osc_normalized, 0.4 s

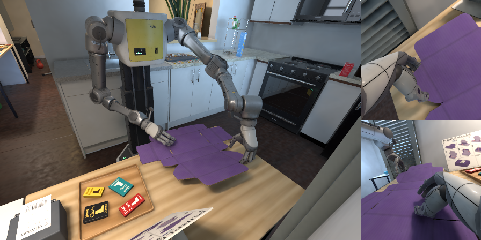R 492 -40 825, 40 70 -59, 91 -28 30, 35, tips 15 26 134, 25 78 135, 7 78 135, -10 77 131. L 785 125 877, -35 -8 -93, -93 16 34, 67, tips 12 -10 134, 25 -95 135, 6 -92 135, -11 -92 131. Base. Camera 1098 -416 1397, -69 49 -53, 55 83 5

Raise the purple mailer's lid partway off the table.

[-0.003, 0.002, -0.004, 0.007, 0.023, 0.010, -0.08, -0.003, -0.019, -0.002, 0.000, 0.000, 0.000, 0.000, 0.000, 0.000, -0.007, 0.006, 0.001, -0.410, 0.073, 0.375, -0.131, -0.001, -0.045, -0.24, 0.000, 0.000, 0.000, 0.001, 0.020, 0.000, 0.000, 0.000, 0.000, 0.000, 0.000, 0.000, 0.000, 0.000, 0.000]
